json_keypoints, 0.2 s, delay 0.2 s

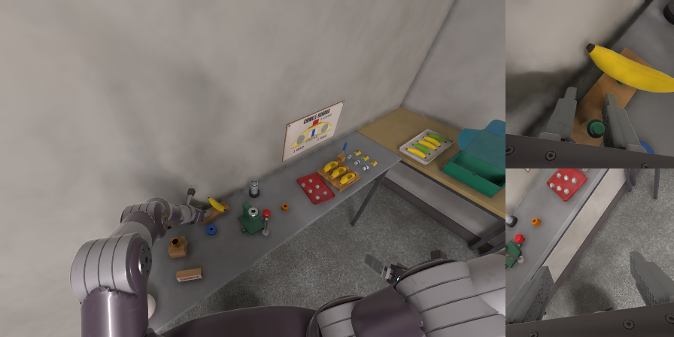R 234 -436 214, 73 1 -69, -26 -92 -28, 94. L 618 139 39, 56 -35 -75, -53 -85 0, 34. Base. Camera 23 -11 879, 70 -9 -70, -12 -99 0
{"right": {"points": [147.1, -437.3, 296.7, 248.8, -383.4, 230.5, 219.6, -488.7, 198.0]}, "left": {"points": [550.2, 181.7, 128.9, 603.3, 116.5, 39.2, 631.7, 162.0, 39.0]}, "base": [0.0, 0.0, 0.000]}

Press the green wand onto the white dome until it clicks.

{"right": {"points": [147.1, -437.3, 296.6, 248.9, -383.4, 230.3, 219.8, -488.8, 198.0]}, "left": {"points": [550.3, 181.0, 129.6, 612.1, 130.2, 39.7, 622.7, 147.1, 39.6]}, "base": [0.0, 0.1, 0.000]}
